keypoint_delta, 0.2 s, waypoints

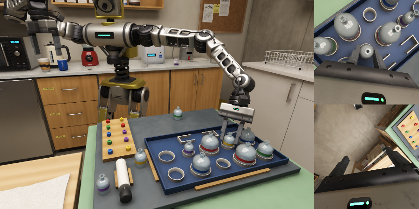R -459 78 757, 0 100 0, 94 0 -33, 110. L 258 350 524, -27 86 -42, -83 1 55, 37. Base. Camera 1207, 0 38 92, 100 0 0

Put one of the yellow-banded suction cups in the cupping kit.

R500500500 L500501500487500508513500492 B500500500
